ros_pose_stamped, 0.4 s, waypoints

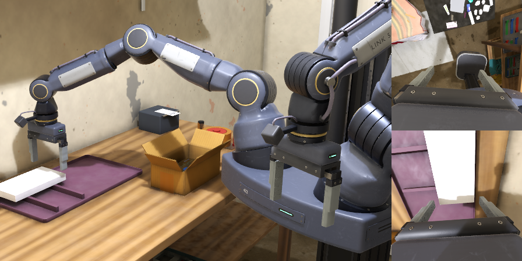R 439 -660 71, 0 1 -100, 37 -93 -1, 110. L 360 262 277, 0 0 -100, 0 -100 0, 110. Base. Camera 1031 858 691, -57 -76 -31, -81 59 2
right_pose: {position: {x: 0.4395, y: -0.6603, z: 0.0714}, orientation: {x: -0.982, y: -0.188, z: 0.000, w: 0.003}}
right_gripper: {position: 0.1096}
left_pose: {position: {x: 0.3601, y: 0.2617, z: 0.2767}, orientation: {x: -1.000, y: 0.000, z: 0.001, w: 0.000}}
left_gripper: {position: 0.1100}
base: {forward: 0.0000, left: 0.0000, turn_left: 0.000}

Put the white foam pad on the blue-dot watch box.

right_pose: {position: {x: 0.4389, y: -0.6604, z: 0.0396}, orientation: {x: -0.982, y: -0.188, z: -0.001, w: 0.001}}
left_pose: {position: {x: 0.3602, y: 0.2621, z: 0.2765}, orientation: {x: -1.000, y: 0.000, z: 0.001, w: 0.000}}
